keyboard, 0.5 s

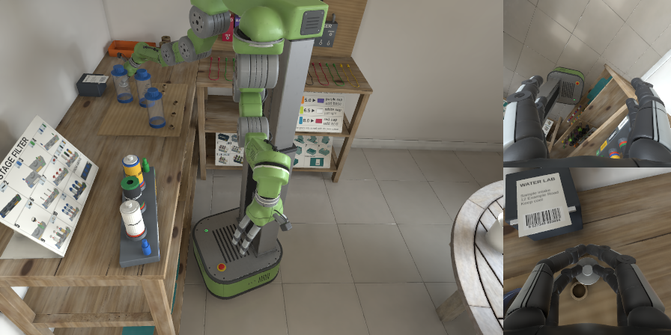R -661 911 1634, -65 74 14, 20 0 98, 0, tips 18 -7 146, 18 6 146, -18 15 146, -18 -15 147. L 83 742 526, 0 100 0, -81 0 -58, 126, tips 18 74 147, 18 -74 147, -18 -74 147, -18 74 147. Base. Camera 965, 5 68 73, 100 -8 0

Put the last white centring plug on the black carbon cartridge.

R> a24 r82 s19 k1 q2 l3
